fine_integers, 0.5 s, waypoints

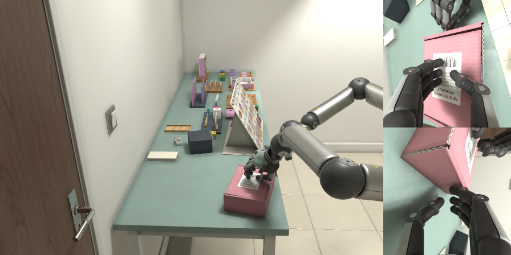R 690 -86 46, 59 65 -47, 32 35 88, 10, tips 0 -15 145, 23 13 147, 0 13 147, -23 13 147. L 660 47 93, 46 -38 -80, -86 2 -50, 14, tips 0 14 144, 23 -16 147, 0 -17 147, -23 -17 147. Base. Camera 384 1215 814, 38 -83 -40, -92 -40 -5
68983,-8577,4623,8714,22583,13512,974,0,-1465,14474,2303,1288,14690,0,1279,14654,-2303,1267,14667,66037,4722,9269,-19170,21682,-9511,1366,0,1445,14364,2303,-1627,14693,0,-1691,14675,-2303,-1671,14705,0,0,0

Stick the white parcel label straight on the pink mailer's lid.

69023,-8630,4610,8719,22578,13526,995,0,-1506,14487,2303,1302,14699,0,1337,14677,-2303,1342,14689,66418,166,9845,-19175,21685,-9509,2395,0,2522,14711,2303,-1636,14711,0,-1715,14631,-2303,-1681,14723,-10,-1,-3
